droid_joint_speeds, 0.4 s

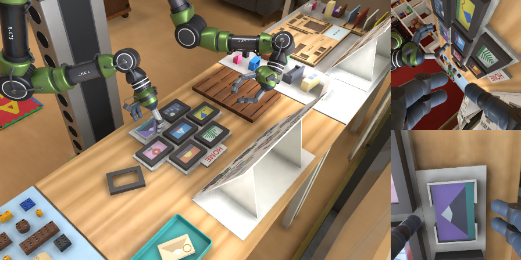R joints -45 -23 129 -28 -78 -135, 313 -62 48, -1 0 -100, -100 3 1, 82, tips 0 -50 146, 12 49 147, -12 49 147. L joints 17 20 81 -137 103 31, 523 178 133, -43 -83 -37, 70 -4 -72, 19, tips 0 19 145, 12 -18 147, -12 -17 147. Torso joints 592. Base. Camera 924 -625 839, -41 57 -71, 79 61 4

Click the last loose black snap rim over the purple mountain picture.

[0.50, -0.02, 0.14, 0.10, -0.04, -0.21, 0.36, 0.000, 0.003, 0.000, 0.000, 0.000, 0.000, 0.000, 0.000, 0.000, 0.00, 0.00, 0.00, 0.00, 0.00, 0.00, 0.85, 0.000, 0.000, 0.000, 0.000, 0.000, 0.000, 0.000, 0.000, 0.000, 0.000, 0.000, 0.000, 0.000]
